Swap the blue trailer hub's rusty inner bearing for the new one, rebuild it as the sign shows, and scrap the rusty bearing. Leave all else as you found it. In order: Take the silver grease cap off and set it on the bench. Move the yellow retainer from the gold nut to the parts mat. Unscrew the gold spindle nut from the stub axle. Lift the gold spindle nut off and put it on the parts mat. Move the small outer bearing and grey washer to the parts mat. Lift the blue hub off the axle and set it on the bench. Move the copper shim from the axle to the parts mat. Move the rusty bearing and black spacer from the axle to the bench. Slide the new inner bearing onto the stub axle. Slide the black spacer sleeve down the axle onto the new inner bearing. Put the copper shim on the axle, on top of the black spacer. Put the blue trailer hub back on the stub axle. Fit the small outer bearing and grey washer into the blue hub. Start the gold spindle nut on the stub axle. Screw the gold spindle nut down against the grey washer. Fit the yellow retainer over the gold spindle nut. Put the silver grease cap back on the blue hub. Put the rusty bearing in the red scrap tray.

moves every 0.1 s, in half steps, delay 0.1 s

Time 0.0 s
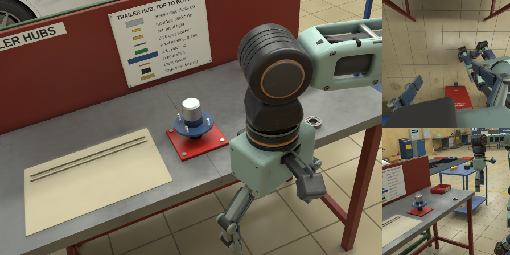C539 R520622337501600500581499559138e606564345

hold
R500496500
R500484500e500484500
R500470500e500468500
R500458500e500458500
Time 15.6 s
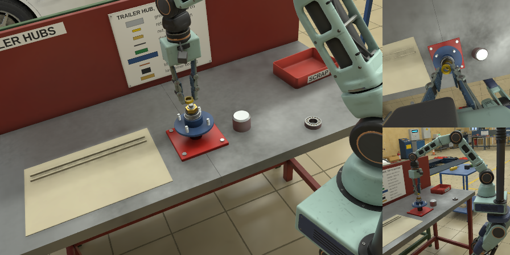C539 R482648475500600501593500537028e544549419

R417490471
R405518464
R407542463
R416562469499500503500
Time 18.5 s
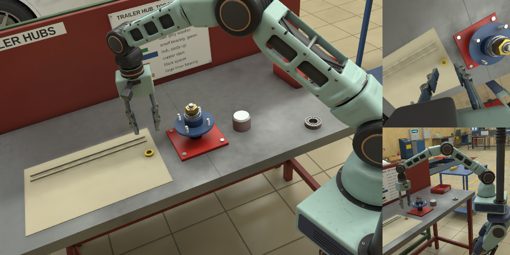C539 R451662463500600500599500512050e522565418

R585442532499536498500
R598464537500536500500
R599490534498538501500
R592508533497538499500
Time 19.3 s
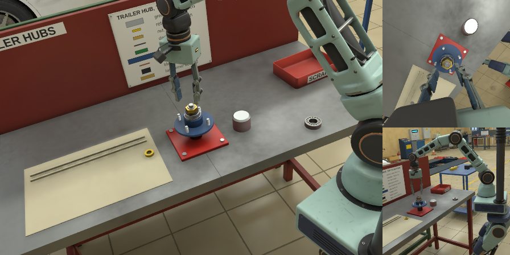C539 R484651475499600500589500455050e540549415

R499502498500584500500
R499500498499584498500
R500500500499586498500
R498500501500584500500
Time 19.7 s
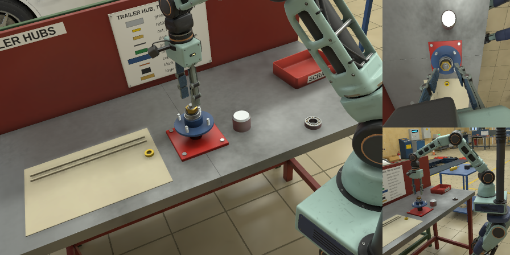C539 R484651475500600500548500412050e538550413

R500500500500584500500
R500500500500580500500
R500500500500550500500
R500502500500516500500
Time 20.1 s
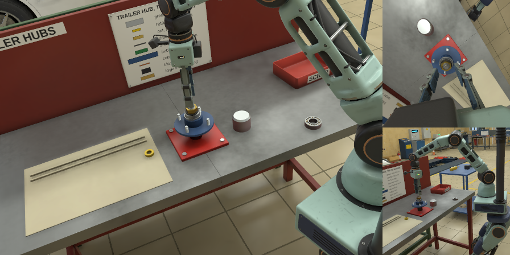C539 R484651476500600500487500401050e535551410

hold
R500500500
hold
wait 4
R500512500500494500500
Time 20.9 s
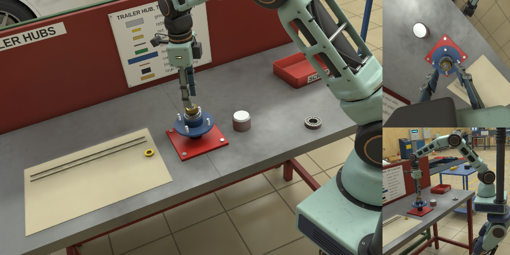C539 R484651476500600500480500402050e534551410

R500526500500488500500
R500534500
R500530500
R500518500
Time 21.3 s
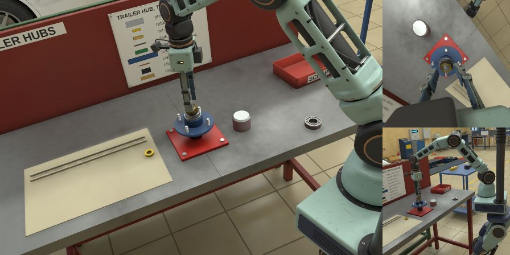C539 R484656475500600500486500401050e533552411

hold
hold
hold
R500500500500500500460
R500500500500500500460
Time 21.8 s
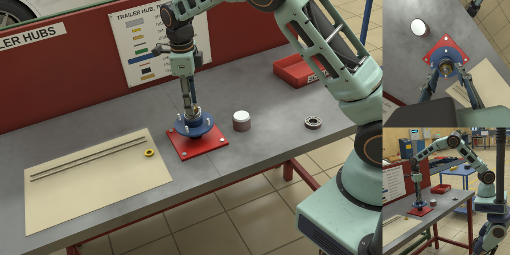C539 R484658475500600500486500401050e533552411

R500500500500500500460
R500500500500500500460
R500500500500500500468
hold
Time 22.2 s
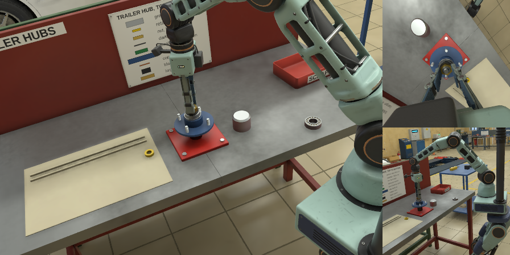C539 R484658476500600500486500401031e533552411

hold
hold
R500500500500476500500
R500500500500432500500
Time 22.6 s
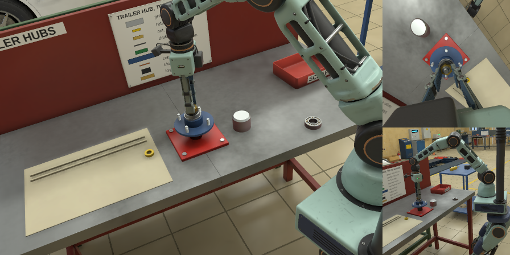C539 R484658476500600500488500401031e533552411

R500500500500402500500
R500498500502392499500
R499498498502392499500
R499498498500392500500
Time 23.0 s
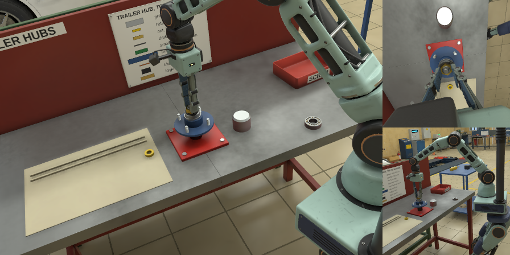C539 R484658476500600500555500416031e536551414

R500498500500392500500
R501498497500394500500
R501498497500394500500
R501498497502392499500
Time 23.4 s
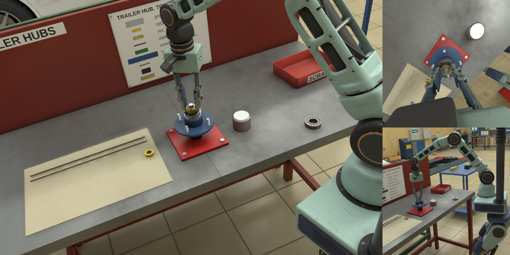C539 R484658476500600500598500482031e540551418

R501498497502392499500
R502498499502394499500
R502498499500392500500
R502498499502394499500
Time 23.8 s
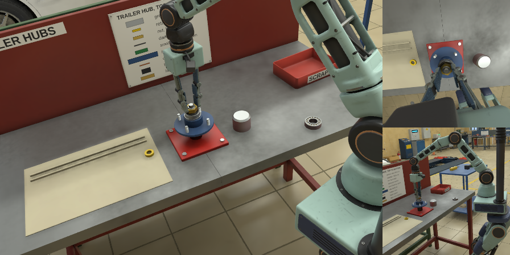C539 R484658476500600500581500559031e543551422

R502498499502394499500
R502498499502394499500
R502498499502394499500
R502498499502392499500
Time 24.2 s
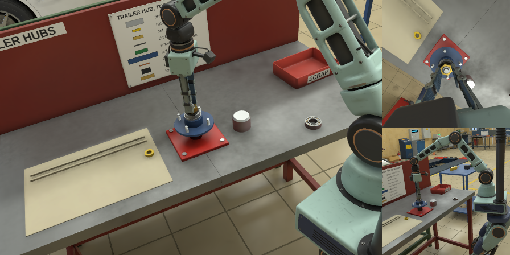C539 R484658476500600500514500599031e547551426

R502498499502392499500
R502498499502392499500
R502498499502394499500
R502498499503394501500
